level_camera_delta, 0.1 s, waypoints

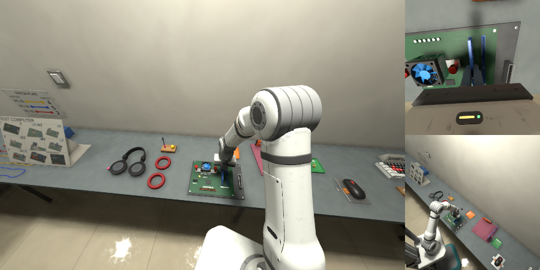R 116 677 431, 0 100 1, 100 0 -10, 5. Head 24 43. Camera 735, 0 68 73, 100 0 0

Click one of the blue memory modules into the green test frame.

R500512498500500500496 E498499
